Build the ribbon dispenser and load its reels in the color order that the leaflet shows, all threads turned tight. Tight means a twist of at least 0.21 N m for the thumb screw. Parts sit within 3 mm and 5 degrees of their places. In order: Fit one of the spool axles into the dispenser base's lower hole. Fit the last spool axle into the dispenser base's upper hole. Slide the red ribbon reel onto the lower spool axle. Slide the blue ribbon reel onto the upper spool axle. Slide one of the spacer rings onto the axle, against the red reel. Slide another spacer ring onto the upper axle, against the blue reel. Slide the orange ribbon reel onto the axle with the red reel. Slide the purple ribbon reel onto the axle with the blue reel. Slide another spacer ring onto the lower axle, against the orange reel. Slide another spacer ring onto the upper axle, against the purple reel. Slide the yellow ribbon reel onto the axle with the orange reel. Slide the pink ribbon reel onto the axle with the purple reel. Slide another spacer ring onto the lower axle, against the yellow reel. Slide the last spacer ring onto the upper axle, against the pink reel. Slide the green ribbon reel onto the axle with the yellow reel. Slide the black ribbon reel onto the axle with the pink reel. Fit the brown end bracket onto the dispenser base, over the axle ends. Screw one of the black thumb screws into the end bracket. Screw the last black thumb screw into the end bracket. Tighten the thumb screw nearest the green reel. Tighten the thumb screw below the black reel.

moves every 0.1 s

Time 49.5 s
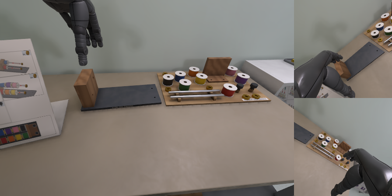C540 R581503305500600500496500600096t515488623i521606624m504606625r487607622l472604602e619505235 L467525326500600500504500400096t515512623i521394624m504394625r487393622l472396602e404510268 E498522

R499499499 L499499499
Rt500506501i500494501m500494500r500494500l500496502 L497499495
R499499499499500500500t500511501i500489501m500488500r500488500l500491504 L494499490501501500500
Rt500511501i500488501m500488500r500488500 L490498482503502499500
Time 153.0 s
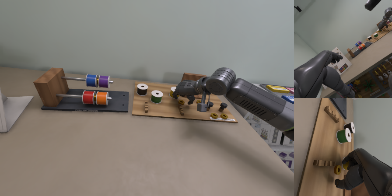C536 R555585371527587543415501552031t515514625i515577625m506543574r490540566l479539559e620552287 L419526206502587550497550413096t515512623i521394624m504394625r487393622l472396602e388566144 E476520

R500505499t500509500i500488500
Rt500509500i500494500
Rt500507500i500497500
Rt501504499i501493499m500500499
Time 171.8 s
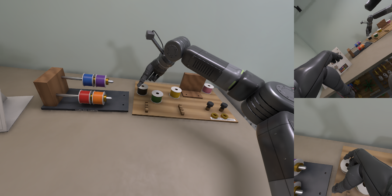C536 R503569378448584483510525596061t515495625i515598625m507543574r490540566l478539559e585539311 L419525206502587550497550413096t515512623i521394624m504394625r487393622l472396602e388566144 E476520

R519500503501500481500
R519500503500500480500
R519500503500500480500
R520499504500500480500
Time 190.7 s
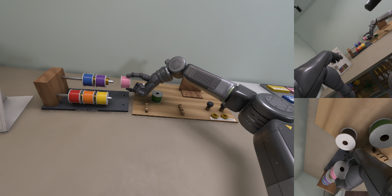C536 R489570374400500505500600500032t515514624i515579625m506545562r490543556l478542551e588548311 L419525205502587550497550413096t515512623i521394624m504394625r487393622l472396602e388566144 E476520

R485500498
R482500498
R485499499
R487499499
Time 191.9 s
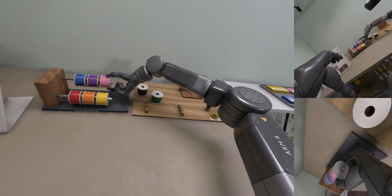C536 R467571372400500505500600500032t515514624i515579625m506545562r490543556l478542551e573547316 L419526206502587550497550413096t515512623i521394624m504394625r487393622l472396602e389567144 E476520

hold
hold
hold
Rt500506500i500494500
R501499499500500501500t500501500i500499500
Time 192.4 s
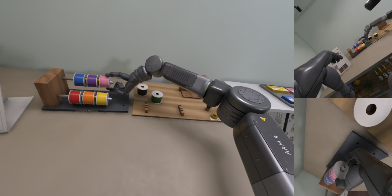C536 R467571372400500505500600500033t515514624i515579625m506545562r490543556l478542551e573547316 L419526206502587550497550413096t515512623i521394624m504394625r487393622l472396602e389567144 E476520

Rt500499500i500501500
R501499500500500500500t500498500i500501500
R501499500t500498500i500502500
R502499499t500497500i500502500
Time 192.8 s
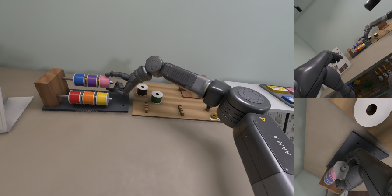C536 R467571372400500505500600500036t515512624i515582625m506545562r490543556l478542551e573547316 L419526206502587550497550413096t515512623i521394624m504394625r487393622l472396602e389567144 E476520

R507498499t500492500i500509500m500499504r500499504l501498502
R515496501t500490500i500512500m500499506l501497503
R524494500i500508500m500500507r500498507l500498505
R532493499501499499500m500500506e524496493
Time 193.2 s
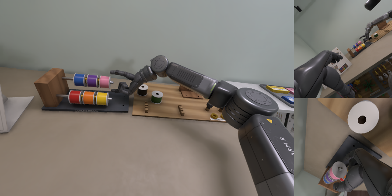C536 R474570372400500505500600500051t515502624i515593625m506544569r490541562l478539555e577547315 L419526206502587550497550413096t515512623i521394624m504394625r487393622l472396602e389567143 E476520

R542492494504496497500m500500505r500500503l501500503e530495491
R547491490507492495500m500500504r500500502l501500502e533495488
R544491488509488493500r500500502e526493489
R537492488510486491500m500500501r500500502l500500502e518494491
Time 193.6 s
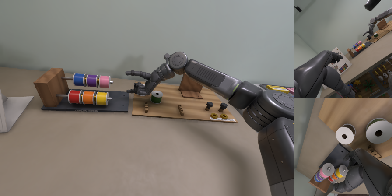C536 R491567368401508493508599511052t515501624i515593625m506544574r490541565l479539558e589545310 L419526206502587550497550413096t515512623i521394624m504394625r487393622l472396602e388567144 E476520

R531493489511485491500e512494494
R526494490511485491500r500500501
R524495491511485490500
R523493491511486491500
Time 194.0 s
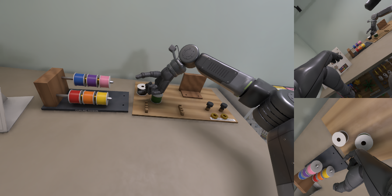C536 R503566363406524475517594529052t515501624i515593625m506544574r490541566l479539559e594542308 L419526206502587550497550413096t515512623i521394624m504394625r487393622l472396602e389566144 E476520

R523494491511486491500
R522494490511486491500
R522494490511485490500
R522494490511485490500
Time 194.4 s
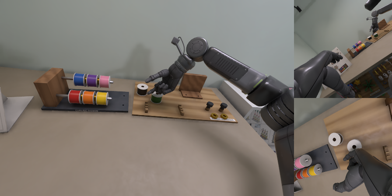C536 R512564359417541462521586547052t515501624i515593625m506544574r490541566l479539559e597540306 L419526206502587550497550413096t515512623i521394624m504394625r487393622l472396602e389566144 E476520

R522495491511486491500
R521495491511486491500
R522495491511486491500
R522495491511486491500
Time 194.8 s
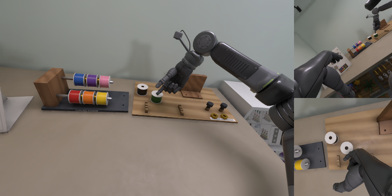C536 R522563355432558455520574564052t515501624i515593625m506544574r490541566l479539559e600538303 L419526206502587550497550413096t515512623i521394624m504394625r487393622l472396602e389566144 E476520

R523495491511486491500
R522496492511485491500e510494493
R522497492511486491500
R523497492511486490500
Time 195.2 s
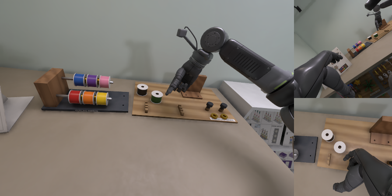C536 R530563353447571453515562577052t515501624i515593625m506544574r490541566l479539559e604536300 L419526206502587550497550413096t515512623i521394624m504394625r487393622l472396602e389567144 E476520

R524498493511486490500
R523498494511485491500
R523499494511485491500
R523499494511486491500
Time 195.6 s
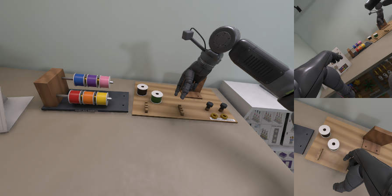C536 R542563350470586458504545589052t515501624i515593625m506544574r490541566l479539559e608537297 L419526206502587550497550413096t515512623i521394624m504394625r487393622l472396602e389567144 E476520

R523500495511486491500
R523501495511486491500
R523502496511486490500
R523502496511486490500
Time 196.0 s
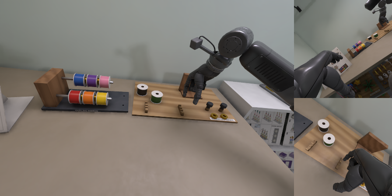C536 R552564349490594468491531595052t515501624i515593625m506544574r490541566l479539559e614539292 L419526206502587550497550413096t515512623i521394624m504394625r487393622l472396602e389567144 E476520

R523502497511486491500
R523503498511485491500
R523503498510486491500
R523504498511486491500
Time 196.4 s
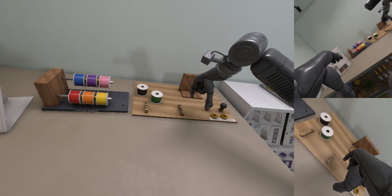C536 R562566349508598483474519595052t515501624i515593625m506544574r490541566l479539559e619543287 L419526206502587550497550413096t515512623i521394624m504394625r487393622l472396602e388567144 E476520

R523504499511486491500
R524505499511486491500
R523505500511486491500
R523506499511486491500
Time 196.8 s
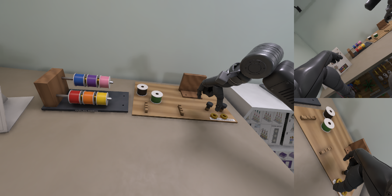C536 R572568349522597502457508590052t515501624i515593625m506544574r490541566l479539559e625548279 L419526206502587550497550413096t515512623i521394624m504394625r487393622l472396602e388567144 E476520

R524507499511486490500
R526507500511486491500
R529508501511486491500
R533509502510486491500e513519469
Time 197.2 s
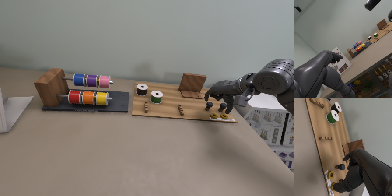C536 R584572350533592523440501580052t515501624i515593625m506544574r490541566l479539559e631554269 L419526206502587550497550413096t515512623i521394624m504394625r487393622l472396602e388567144 E476520

R537511502509488492500e511520469
R539511503507491494500e507520471
R534508503504494497500e506515478
R526506502502497498500
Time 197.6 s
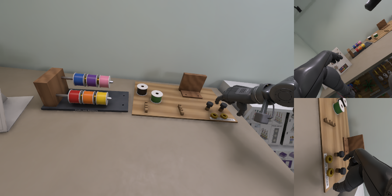C536 R599575352536587534431500573052t515501624i515593625m506544574r490541566l479539559e635561258 L419526206502587550497550413096t515512623i521394624m504394625r487393622l472396602e388566144 E476520

R514504501501499499500
R504501501
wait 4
R499499500
hold
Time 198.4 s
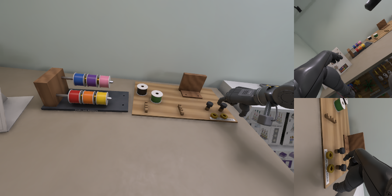C536 R601576352536586535431499572052t515501624i515593625m506544574r490541566l479539559e635562256 L419526206502587550497550413096t515512623i521394624m504394625r487393622l472396602e388566144 E476520

hold
R499500500
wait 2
R499507501t500506500i500495500
R499515501t500512500i500489500
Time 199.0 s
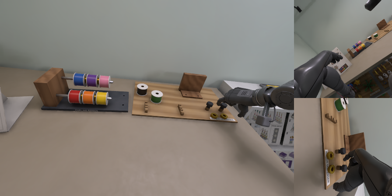C536 R601578352536586535431499572047t515504624i515590625m506544574r490541566l479539559e635562256 L419526206502587550497550413096t515512623i521394624m504394625r487393622l472396602e388566144 E476520

R499520501499500500500t500512500i500488500
R499519501t500511500i500488500
R499515501t500510500i500488500
R499511500t500509500i500488500
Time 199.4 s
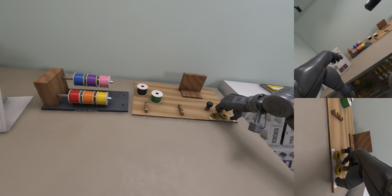C536 R601586353536587534431500572025t515519624i515573626m506544574r490541566l479539559e635562254 L419526206502587550497550413096t515512623i521394624m504394625r487393622l472396602e388566144 E476520

R499506500t500509500i500489500
R500502500t500509500i500494500
Rt500500499
Rt501504499i501491498m500500499r500500499l500500499
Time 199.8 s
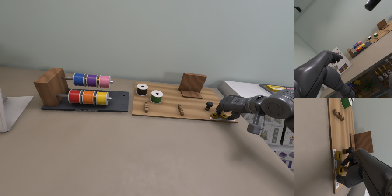C536 R601586353536587535431500572016t515525624i515568626m506544574r490541566l479539559e636562254 L419526206502587550497550413096t515512623i521394624m504394625r487393622l472396602e388566144 E476520

Rt501508498i502487497m500500497r500500497l501500497
R500499500t501510498i502487497
R500493500t501512498m500500497r500500497l501501497
R498486500t501510498i501491498m500500497r500500497l501501497
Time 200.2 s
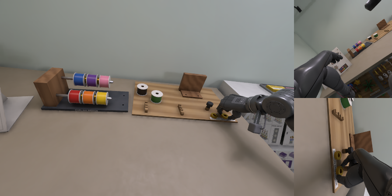C536 R601585353536587534431500572014t515525624i515564626m507544570r490541562l479539556e636562254 L419526206502587550497550413096t515512623i521394624m504394625r487393622l472396602e388566144 E476520

R492481501t501507499i501495499m500500497
R483480501500500501500t500505499m500500497r500500497l500501498
R472484501499501503500m500500497r500501498
R464489501497502505500
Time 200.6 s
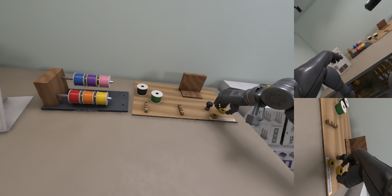C536 R592578353534588533432499573014t515525624i516565626m507544566r490541559l479541553e635560259 L419526206502587550497550413096t515512623i521394624m504394625r487393622l472396602e388566144 E476520

R457493502495504509500
R454495502493505514500
R457497503493506516500
R461498503493506517500
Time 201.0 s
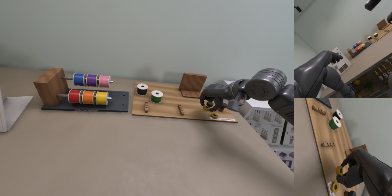C536 R576577353521595524437494577014t515525624i516565626m507544566r490541559l479541553e631554268 L419526206502587550497550413096t515512623i521394624m504394625r487393622l472396602e388566144 E476520

R463498502492506517500
R464499502492506517500
R463499502492506517500
R464500502493506517500
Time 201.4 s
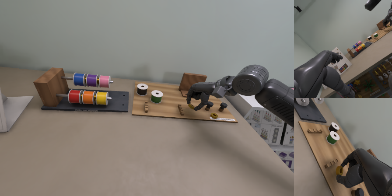C536 R558577354496599511447489584014t515525624i516565626m507544566r490541559l479541553e628551275 L419526206502587550497550413096t515512623i521394624m504394625r487393622l472396602e388566144 E476520

R463500502493507518500e493493513
R464500501493507518500e492493512
R464500501492506517500e492493513
R463502501492506517500e492494514
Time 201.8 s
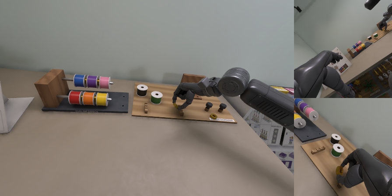C536 R541578355472596501459487590014t515525624i516565626m507544566r490541559l479541553e624550281 L419526206502587550497550413096t515512623i521394624m504394625r487393622l472396602e389567144 E476520

R463501502493506517500
R464501501493506517500t502506499m500500501l500500501
R464501501492506517500i500495499
R464502501492506517500
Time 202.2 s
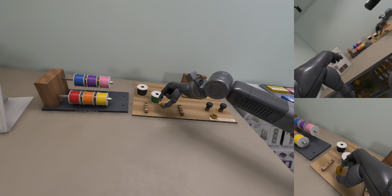C536 R525579355449586494470488595014t516525624i515565626m507544567r490541559l478541554e620548287 L419526206502587550497550413096t515512623i521394624m504394625r487393622l472396602e389567144 E476520

R464502501493507517500t500505499
R464502501493507517500e489497513
R463502500493506518500
R463502500492506518500
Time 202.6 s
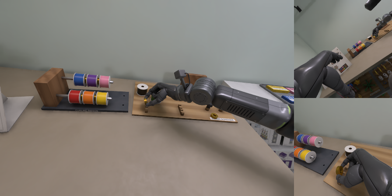C536 R509579356429570492481492598014t516525624i515565626m507544567r490541559l478541554e615547292 L419526206502587550497550413096t515512623i521394624m504394625r487393622l472396602e389566144 E476520

R459503500492506517500
R456502501493506516500
R456502501494505513500t500506499i501494498
R459501501496504510500t500507499i501493498m500500499l500500499
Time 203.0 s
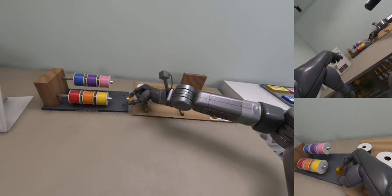C536 R491580356416554491489499599014t516525624i515565626m507544567r490541559l478541554e606550301 L419526206502587550497550413096t515512623i521394624m504394625r487393622l472396602e389566144 E476520

R466500500498503506500t500506499i501494499r500501499
R475500500e480505513
R487499500t500505499
Rm500500501r500500501
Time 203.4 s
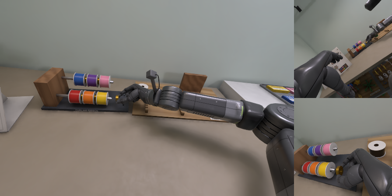C536 R481580356414551492491500600014t515525624i515565626m507544566r490542558l478541553e598552306 L419526206502587550497550413096t515512623i521394624m504394625r487393622l472396602e389566144 E476520

Rl501500501
R501499500
R500499500
R495500500
R490501500
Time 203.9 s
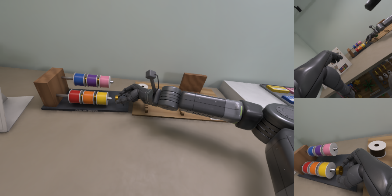C536 R481580357414551492491500600014t515525624i515565626m507544567r490542559l479541554e597552307 L419526206502587550497550413096t515512623i521394624m504394625r487393622l472396602e389566144 E476520

R488501500
R488500499
R488499498
R485498497
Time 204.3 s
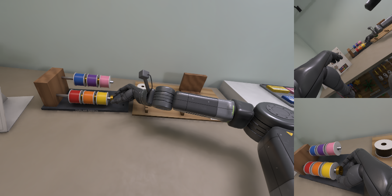C536 R476581357414551492491500600014t515525624i515565626m507544567r490542559l479541554e593554309 L419526206502587550497550413096t515512623i521394624m504394625r487393622l472396602e389566144 E476520

R485498498
R485498498
R491498498
hold
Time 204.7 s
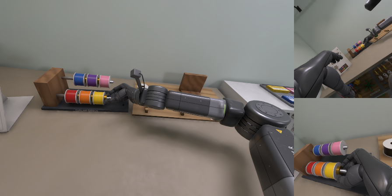C536 R470580356414551492491500600014t515525624i515565626m507544567r490542559l479541554e588555311 L419526206502587550497550413096t515512623i521394624m504394625r487393622l472396602e389566144 E476520

hold
R501499500
hold
Rt500503499i500497499
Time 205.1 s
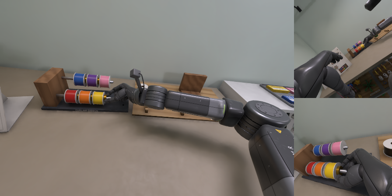C536 R469580356414551492491500600014t515525624i515565626m507544567r490542559l479541554e588555312 L419526206502587550497550413096t515512623i521394624m504394625r487393622l472396602e389566144 E476520

R501499499499499500500t500501500i500499500
Rt500499500i500501500
R501498500500501501500t500498500i500502500
Rt500498500i500502500
